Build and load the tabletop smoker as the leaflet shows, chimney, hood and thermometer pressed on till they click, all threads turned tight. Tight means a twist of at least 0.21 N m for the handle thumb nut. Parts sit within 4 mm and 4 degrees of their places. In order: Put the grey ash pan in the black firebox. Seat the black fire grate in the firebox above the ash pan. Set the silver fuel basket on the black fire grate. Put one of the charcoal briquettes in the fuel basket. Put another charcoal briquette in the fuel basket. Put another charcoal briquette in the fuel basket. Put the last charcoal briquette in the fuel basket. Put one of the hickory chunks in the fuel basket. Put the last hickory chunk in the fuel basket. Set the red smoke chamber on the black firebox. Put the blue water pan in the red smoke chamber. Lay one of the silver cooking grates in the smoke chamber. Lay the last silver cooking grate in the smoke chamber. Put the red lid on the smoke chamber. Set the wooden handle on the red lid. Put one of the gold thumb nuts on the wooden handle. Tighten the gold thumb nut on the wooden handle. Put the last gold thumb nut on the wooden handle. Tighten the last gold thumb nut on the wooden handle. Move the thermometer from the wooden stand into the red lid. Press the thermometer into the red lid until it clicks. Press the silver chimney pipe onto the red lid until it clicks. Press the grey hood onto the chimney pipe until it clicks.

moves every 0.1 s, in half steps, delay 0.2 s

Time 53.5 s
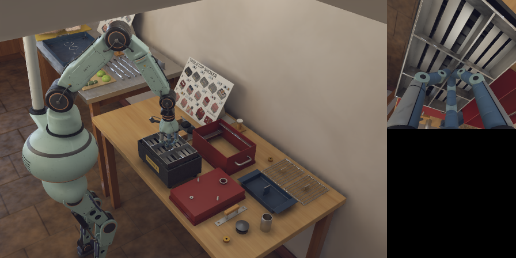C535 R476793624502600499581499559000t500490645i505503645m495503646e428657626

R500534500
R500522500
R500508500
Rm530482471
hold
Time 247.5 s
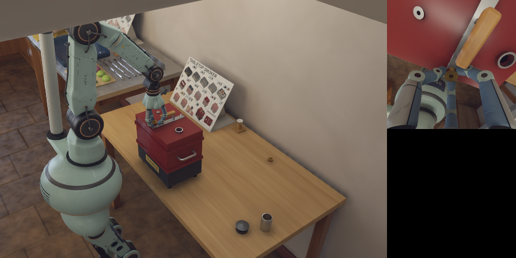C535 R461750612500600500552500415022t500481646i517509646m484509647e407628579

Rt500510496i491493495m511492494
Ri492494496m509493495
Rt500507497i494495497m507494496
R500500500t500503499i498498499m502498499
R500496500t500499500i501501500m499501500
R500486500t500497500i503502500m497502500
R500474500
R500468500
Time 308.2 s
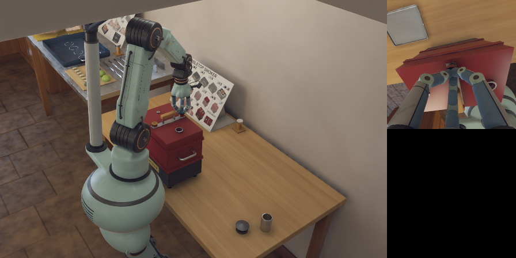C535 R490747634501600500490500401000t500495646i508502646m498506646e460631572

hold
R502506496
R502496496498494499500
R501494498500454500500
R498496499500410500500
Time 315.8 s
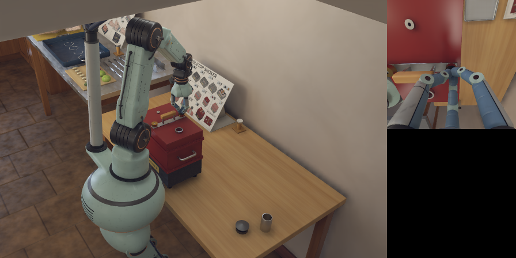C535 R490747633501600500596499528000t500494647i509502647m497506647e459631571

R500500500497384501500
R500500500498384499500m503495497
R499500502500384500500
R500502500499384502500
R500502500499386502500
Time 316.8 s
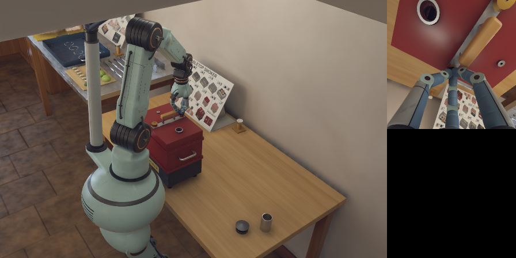C535 R490746634501600500424501566000t500494647i508503646m496506647e459631572

R497502496499386502500i496500498
R498502499499384502500m503495497
R500500500500386500500
R500502500500392500500
R500512500500432500500
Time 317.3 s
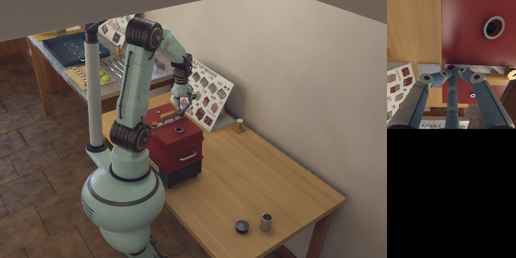C535 R490747633501600499406500465000t500493647i509503647m496506646e459631572

R500520500500484500500
R498518499500542500500t500505498i493498497m505494497
R498518499500588500500t500509495i488494493m511491493
R500518500500608500500t500511494i485493491m513489491
R500518500500614500500t500511494
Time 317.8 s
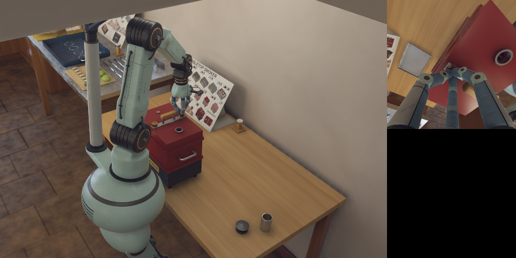C535 R490747633501600500415501447000t500494646i509503646m496506646e460631572

R500516500499614502500i485493492
R500516500499616502500t500511495
R496516498500614500500i484496492m512488492
R493516496499614497500
R493516496499616497500i484496492
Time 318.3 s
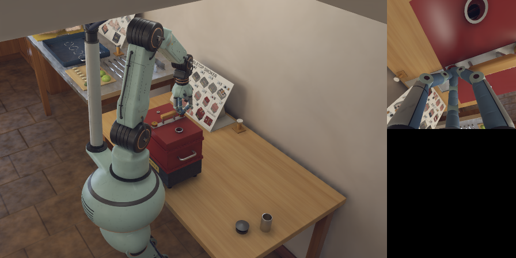C535 R491748634500600500411500546000t500495646i509500646m498506645e460631573

R494518499500614500500t500512494
R496518500500612500500
R496516500500614500500
R496516503500614500500
R496516503502612501500
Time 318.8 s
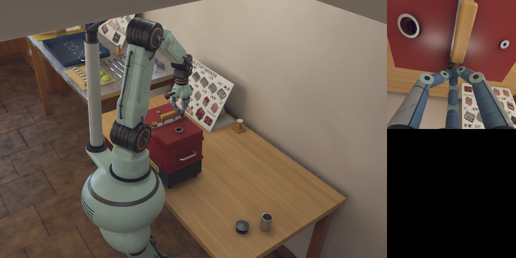C535 R491747633501600499495501600000t500495646i509500646m498506646e460631572

R498516504502612501500
R498516504500614500500
R500516504501612498500
R500516504501614498500
R503516504501616498500
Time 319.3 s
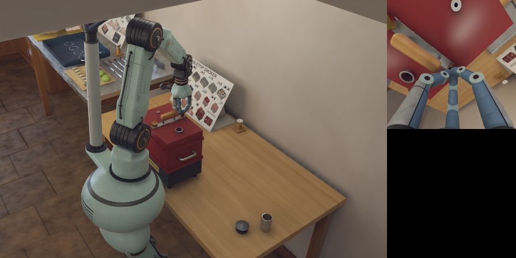C535 R490747633501600499583500556000t500495646i509500646m499506646e460631572

R504516505500614500500
R505516503500614500500
R506514501501608498500
R504504500499568497500
R504494500499522497500
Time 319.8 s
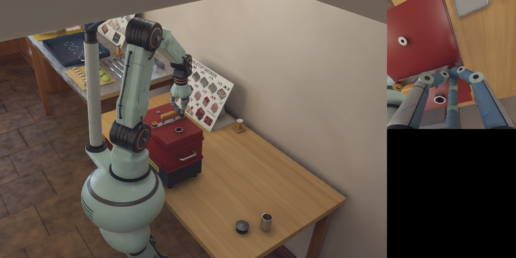C535 R489748633500600500591500457000t500494646i509500646m499506646e460631572

R504492500500470500500
R500494500500434500500
R500498500500418500500
R500500500500422500500
R500502500500450500500
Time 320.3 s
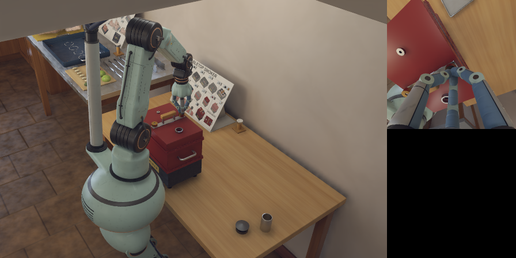C535 R490746633501600500595499469000t500495647i509501647m498506646e459631571

R500502500500482500500
Rt500509495i487497493m508490493
R500500500t500504498i494501498m502494498
Rt500503498i495501498m502496498
Rt500498499i499504499m497498499
R500500500500498500500t500488500i507508500m488504500
R499502502t500483500i512511500m483507500
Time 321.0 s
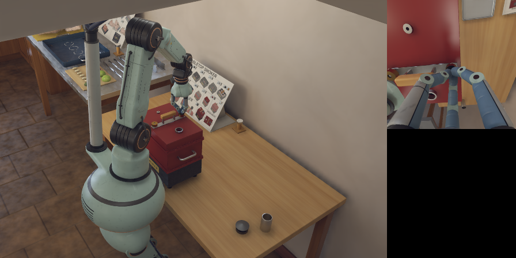C535 R490746633501600500600499499000t500494647i510502647m497506647e459631572

R499506502t500484500m484507500
R500512500t500491500
R500518500i503502500
R500520500t500499500i501500500m499500500
R500518500t500501500
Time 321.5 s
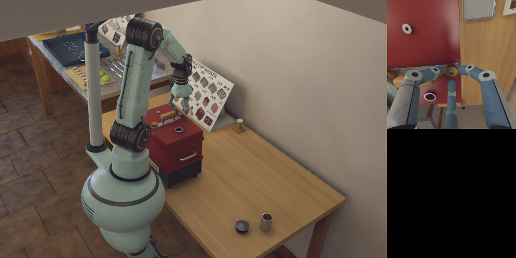C535 R490748634501600500600499500033t500475647i521513647m479513646e460631573

hold
hold
hold
Rt500505500i496497500m503498500
R498500499500502500500
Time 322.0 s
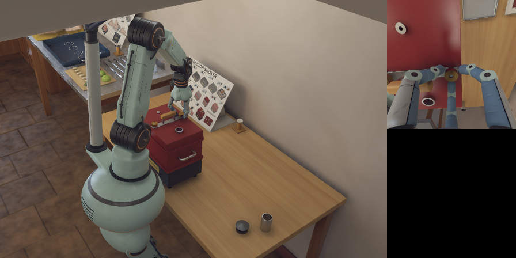C535 R490751634501600500600499500033t500476647i522513647m479512646e461632574

Rt500505500i495497500m504498500
R501500498500502500500t500505500i495497500m504498500
R501500498500504500500t500501500i499500500
R500502500500506500500t500500499m501499500
R500502500500518500500t500511495i486492493m511493494
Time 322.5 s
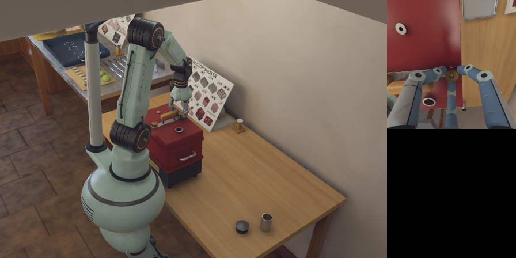C535 R490751633501600500600499498024t500481647i518510648m483510647e461632574

R500500500500530500500t500520490i475486485m521487487
R500500500500536500500i475486485m521487487
R500500500500538500500i477487485
R500500500502540501500
R500500500500540500500m519486487
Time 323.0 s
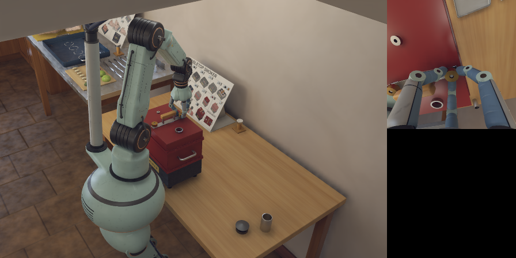C535 R490751633501600500596499472020t500482646i516510647m485510646e461632574

R500498500500538500500i478486486
R500498500500536500500
R500500500500538500500
R500500500500538500500
R500498500500540500500
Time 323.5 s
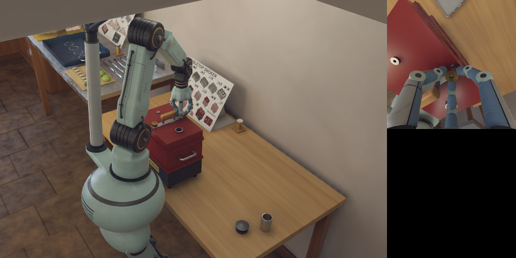C535 R490751633500600500580500440020t500482646i516509646m485510646e461632574

R500498500500536500500
R500500500500522500500
hold
Rt500521489i475485483m521484485
Rt500523487i472484480m524482482
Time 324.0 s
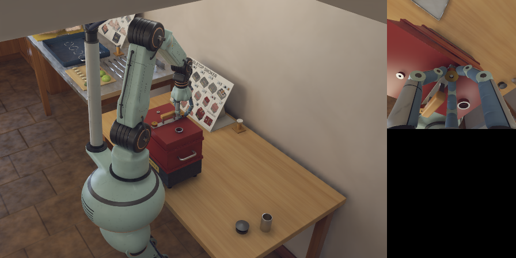C535 R490751633500600500563500422020t500482646i517509646m485510646e461632574

Rt500519491i477487486m520485487
Rt500507497i492495496m507495496
R500498500500492500500t500499500i501500500m499501500
R500498500500460500500t500497500i503502500m497502500
R502500501500426500500t500495500i504502500m496502500
R502500501499408497500
R500500500499408497500m499501500
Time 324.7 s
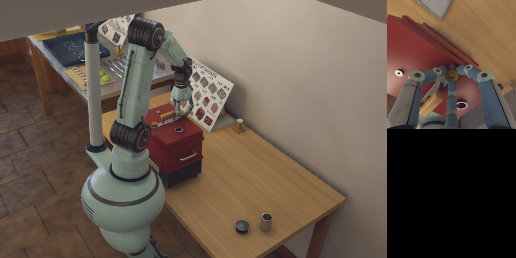C535 R490751634500600500578500437026t500479647i519511647m483511646e461632574

R498500499500424500500m499500500
R500500500499444502500m498500501
R500500500500472500500i500501500
hold
R500500500m499500500
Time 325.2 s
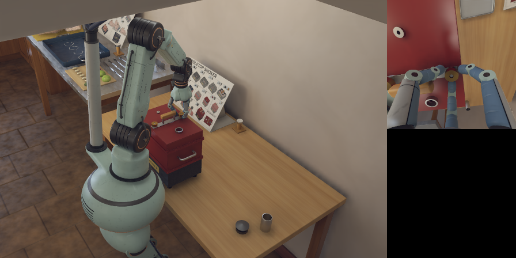C535 R490751634501600500600499500032t500476647i521512647m480512647e461632574

hold
Rt500505500i495497500m504497500
hold
R500500500500502500500t500505500i495497500m504497500
Rt500501500i495497500m505497500
